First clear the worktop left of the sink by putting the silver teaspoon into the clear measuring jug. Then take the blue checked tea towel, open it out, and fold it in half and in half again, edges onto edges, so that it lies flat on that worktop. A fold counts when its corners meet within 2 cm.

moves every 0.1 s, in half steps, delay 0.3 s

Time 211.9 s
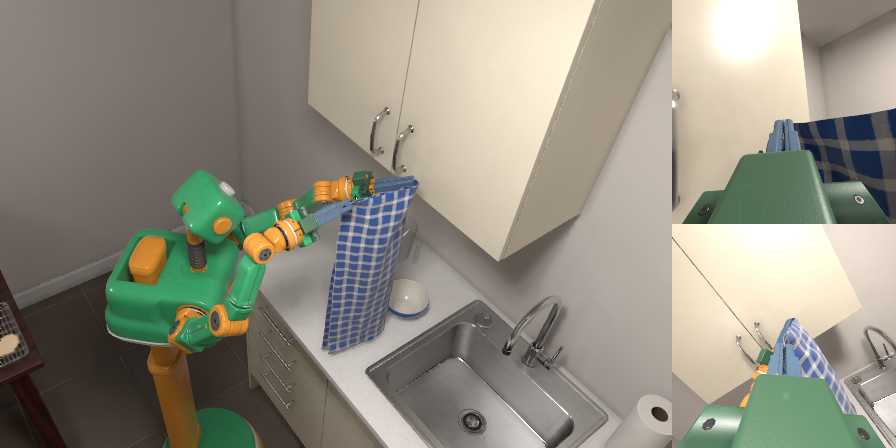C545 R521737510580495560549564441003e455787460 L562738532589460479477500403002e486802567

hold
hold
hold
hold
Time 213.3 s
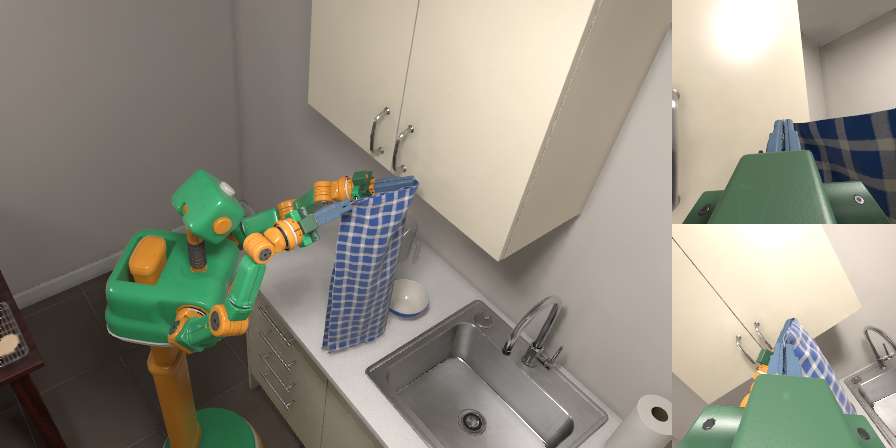C545 R521738510580495560548564440003e455787460 L562738532589460479477500403002e486803568

R470514552496498504500 L472514548503496511500
R468512555497496506500 L469512554503496511500
R468512555497494506500 L470512555501496513500
R469510554496490504500 L470512555501496513500
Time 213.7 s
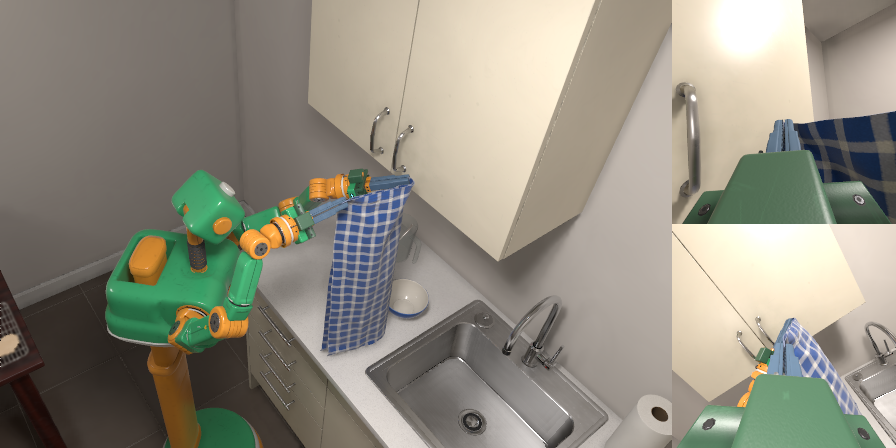C545 R517741517580497559547564439003e455787460 L558742538592465480479500402002e486804575

R470512552497488506500 L470512552503496511500
R470514552499488504500 L470512550503498511500
R469516551499488504500 L470514550501498513500
R468516552497488506500 L470518552503498514500
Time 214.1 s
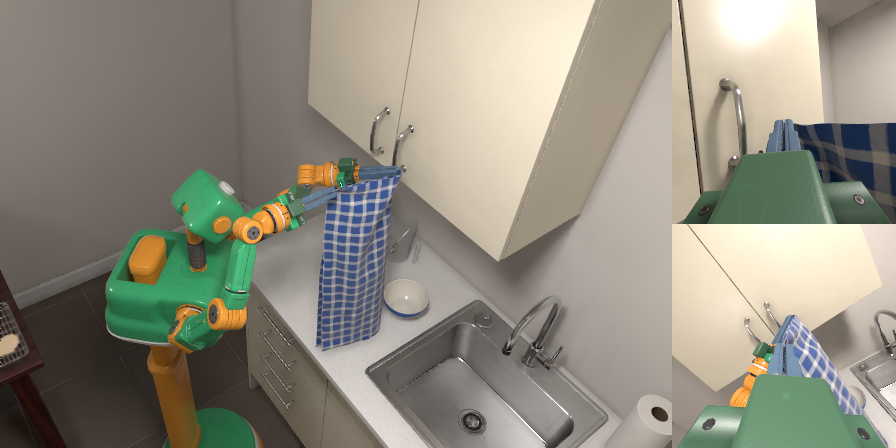C545 R511743529577502563548564440003e454785465 L552744550595473482481500402002e484804584

R468520552496486507500 L469522554503498514500
R468524552496484507500 L469524554503498514500
R468530552497482508500 L470530552503498517500
R468534552499482510500 L470536552503498520500
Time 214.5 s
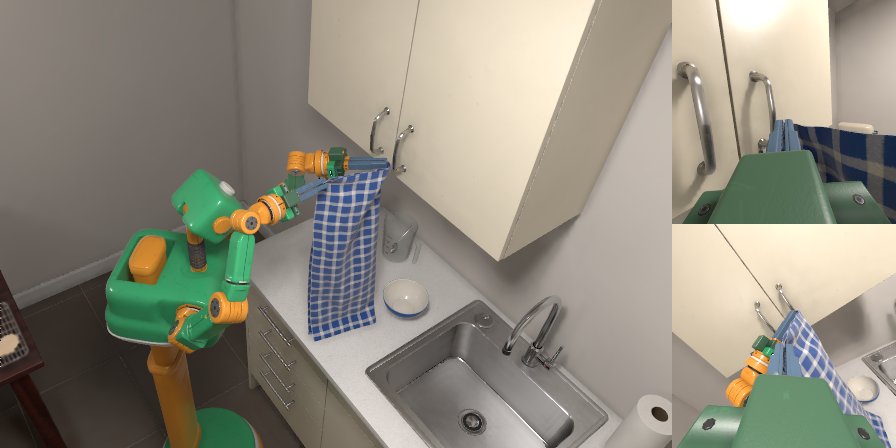C545 R505747540572506569550565443003e455784469 L547748561597483483483500402002e481805591

R468542555499478513500 L469542551504498521500
R468548555496476516500 L469546554503498523500
R466552557496476516500 L468552555504498524500
R466554557496476516500 L468558555504498524500e473510535
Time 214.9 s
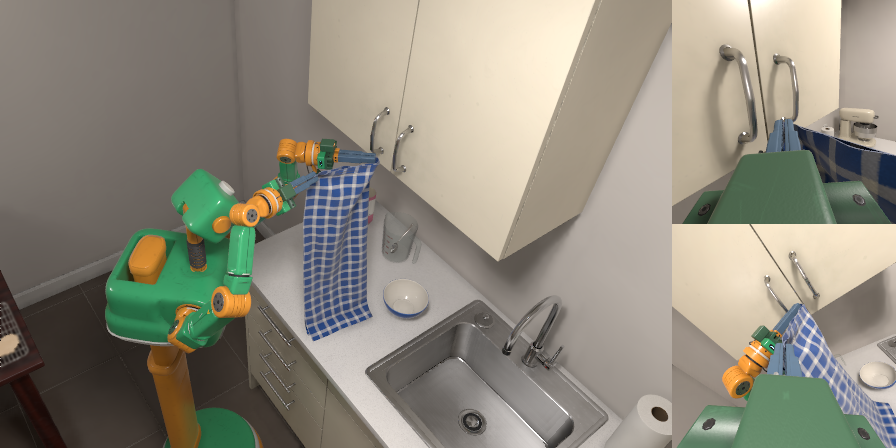C545 R499754552562512578552568448003e457785472 L540755573599495484483500401002e478806599

R466562557496476516500 L469564557504498524500
R465570558494476514500 L469570557504498524500
R465574558494476514500 L469574557503500525500
R466576557494476514500 L470578558504500527500
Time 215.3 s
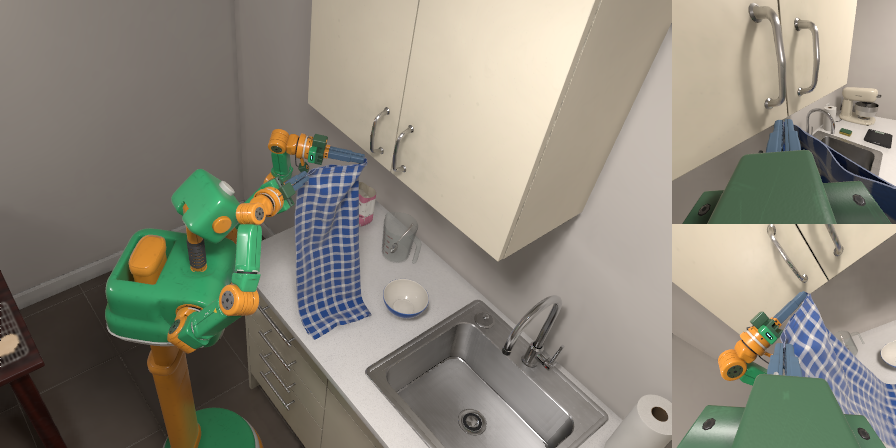C545 R493765565546521587552572455003e462789476 L534766585598512485485500401002e472809606

R468578555493478513500 L470580555504500524500
R469580554492482514500 L470582555504498524500
R468580552490486513500 L470584552503498523500
R470582550492488511500 L473584550504500521500
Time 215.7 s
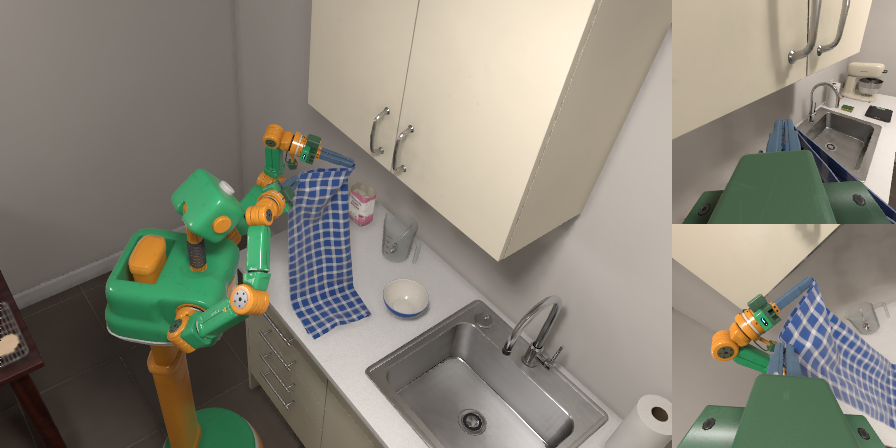C545 R487781577528528592551576461003e468795481 L528782598595529485484500401002e465816614

R473582544492492511500 L475584545503500520500
R475584537492494511500 L478584540503500520500
R477582528492498511500 L480582531503500517500e405506516
R483574520493500510500 L483578523501502513500e421506506
